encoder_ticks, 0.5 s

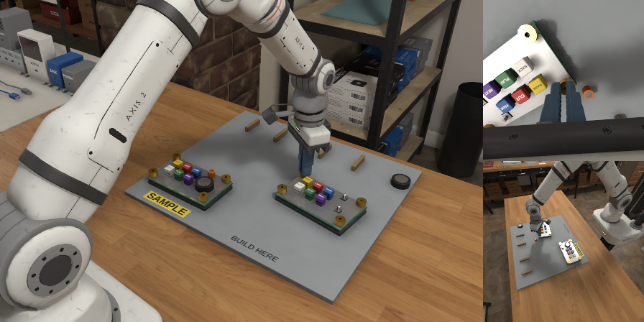R joints 2 44 91 -1 44 -149, 650 -29 909, 0 -1 -100, 54 84 -1, 6. Torso joints 539. Base. Camera -94 -450 1508, 64 52 -57, 63 -78 0
2076,2552,3086,2037,2554,354,6,539,0,0,2048

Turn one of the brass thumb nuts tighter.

2075,2530,3084,2041,2578,670,29,539,0,0,2048
